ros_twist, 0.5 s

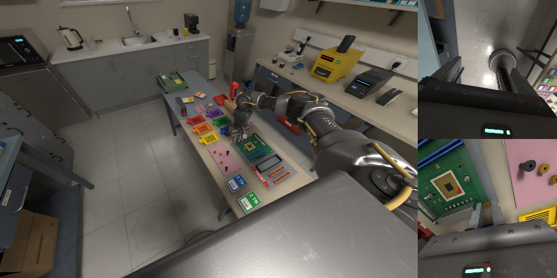R 556 -394 44, 0 0 -100, 5 100 0, 20. L 477 416 437, 0 0 -100, 0 -100 0, 110. Base. Camera 121 -30 704, 59 -25 -77, -39 -92 0

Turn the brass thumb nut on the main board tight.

right_twist: {linear: {x: -0.001, y: 0.003, z: 0.007}, angular: {x: 0.00, y: 0.00, z: 2.08}}
right_gripper: {position: 0.020}
left_twist: {linear: {x: 0.000, y: 0.000, z: 0.000}, angular: {x: 0.00, y: 0.00, z: 0.00}}
left_gripper: {position: 0.110}
cmd_vel: {linear: {x: 0.000, y: 0.000}, angular: {z: 0.000}}
